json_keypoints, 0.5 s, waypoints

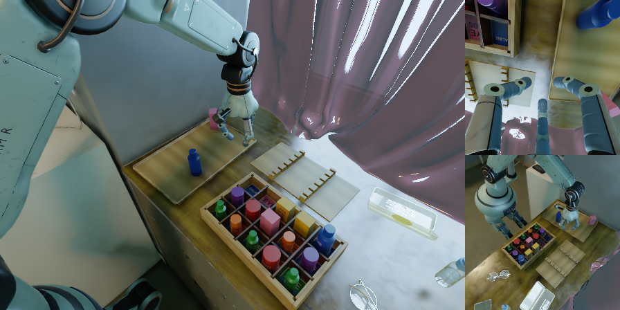R 548 13 119, 3 -1 -100, 45 89 1, 42, tips 0 -29 147, 25 15 147, -25 15 147. Base. Camera 102 -340 573, 55 48 -68, 64 -77 -3
{"arm": {"points": [543.5, 14.1, 238.7, 533.6, -14.5, 118.6, 561.6, 40.7, 119.0], "thumb": [0.0, -29.0, 147.2], "index": [25.1, 14.5, 146.7], "middle": [-25.0, 14.8, 147.2]}, "base": [0.0, 0.0, 0.000]}

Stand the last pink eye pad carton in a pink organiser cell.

{"arm": {"points": [621.9, 181.8, 239.0, 629.2, 151.3, 119.1, 622.0, 212.7, 119.0], "thumb": [0.0, -29.1, 147.1], "index": [25.1, 14.7, 146.7], "middle": [-25.1, 14.9, 147.1]}, "base": [-0.2, 0.0, 0.000]}
